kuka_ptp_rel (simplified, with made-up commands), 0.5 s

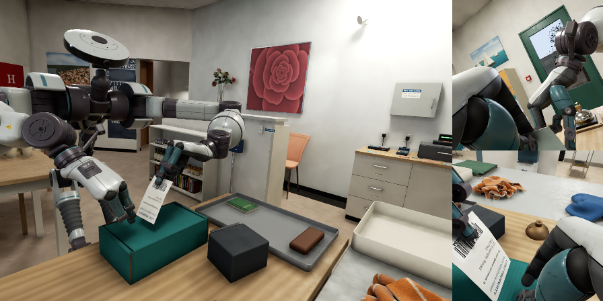R joints 118 63 -92 116 65 -47 70, 740 -182 950, 0 42 -91, 100 0 0, 0, tips 22 43 154, 24 72 155, 9 54 93. L joints 122 42 -102 100 5 19 88, 746 -83 1021, 8 -70 -71, -27 67 -69, 0, tips 21 -49 153, 25 -64 155, 9 -55 79. Torso joints 385. Camera 1272 -435 1238, -64 74 -20, 74 67 7

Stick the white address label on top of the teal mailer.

L: PTP_REL {A1 -0.30, A2 -0.62, A3 0.14, A4 -0.78, A5 -0.05, A6 2.68, A7 0.01}
